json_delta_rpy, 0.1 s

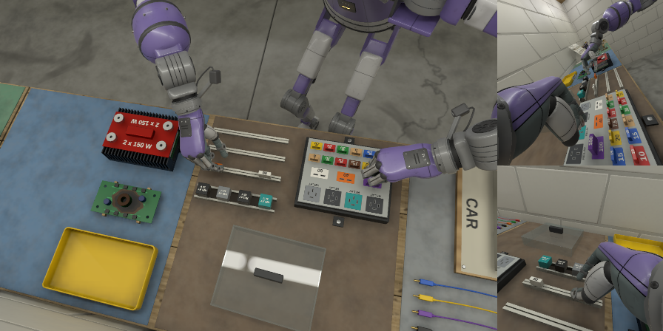R 599 -34 69, -10 46 -88, 95 30 5, 9, tips 15 30 125, 16 64 126, 6 44 74, -10 40 66. L 468 268 100, 14 -32 -94, -61 72 -34, 0, tips 21 -44 81, 17 -48 125, 6 -43 74, -10 -40 66. Base. Camera 800 255 827, -27 -28 -92, -54 84 -9

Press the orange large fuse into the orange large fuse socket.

{"right": {"position": {"x": 2.0, "y": -6.7, "z": -10.0}}, "left": {"position": {"x": 0.2, "y": -1.6, "z": -0.8}}}
